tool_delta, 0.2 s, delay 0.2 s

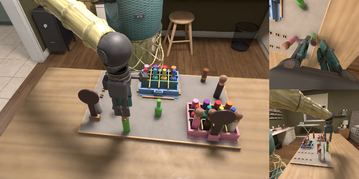R -63 508 405, 0 100 0, -14 0 -99, 32. Camera 679, -3 72 69, 100 5 0

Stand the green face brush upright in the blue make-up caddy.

R500500531500500500508
